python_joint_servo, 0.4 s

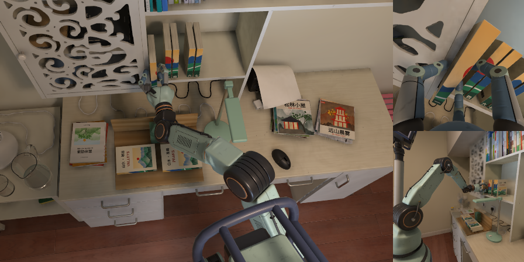R joints -22 30 90 44 -47 55, 735 162 424, 99 -15 -3, -15 -99 -1, 44, tips 0 -31 146, 25 15 146, -25 15 146. Torso joints 254. Base. Camera 33 375 1457, 38 -23 -90, -37 -92 8
arm.servo_j([-0.382, 0.520, 1.579, 0.759, -0.826, 0.962])
arm.gripper.move(0.044)
arm.move_thumb(0.000, -0.031, 0.146)
arm.move_index(0.025, 0.015, 0.146)
arm.move_middle(-0.025, 0.015, 0.146)
torso.move(0.254)
base.move(0.000, 0.000, 0.000)

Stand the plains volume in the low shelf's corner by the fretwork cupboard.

arm.servo_j([-0.423, 0.459, 1.696, 0.769, -0.891, 0.980])
arm.gripper.move(0.045)
arm.move_index(0.026, 0.015, 0.147)
arm.move_middle(-0.026, 0.015, 0.147)
